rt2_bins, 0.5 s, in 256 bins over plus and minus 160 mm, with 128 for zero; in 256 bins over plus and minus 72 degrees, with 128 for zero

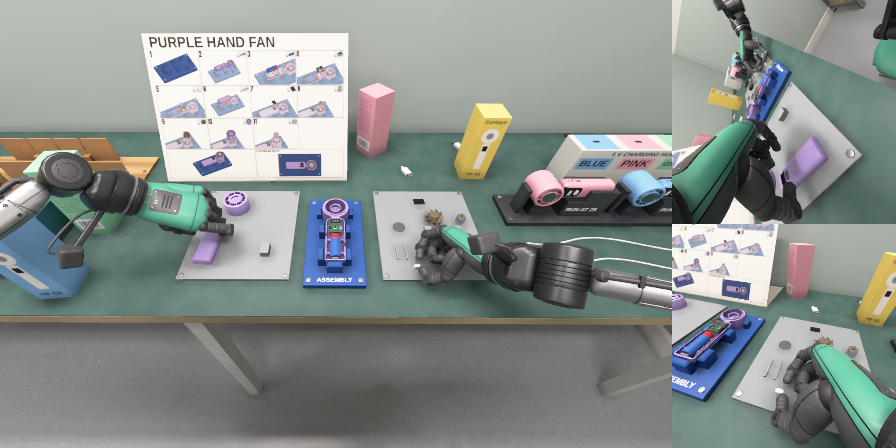R 451 -147 3, 4 55 -83, 100 -2 3, 6, tips 17 32 106, 18 62 108, 6 43 74, -9 41 66, -22 39 59. L 510 238 24, 39 -7 -92, 8 100 -4, 28, tips 16 -17 107, 16 -77 107, 6 -43 74, -10 -40 66, -21 -39 59. Base. Head 0 39. Camera 156 0 450, 66 0 -75, 0 -100 0

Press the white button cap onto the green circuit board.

0 128 128 132 124 127 128 238 128 128 128 128 128 128 128 128 128 128 128 128 128 128 128 128 128 128 128 128 128 180 128 128 128 128 128 128 128 128 128 128 128 128 128 128 128 128 128 128 128 128
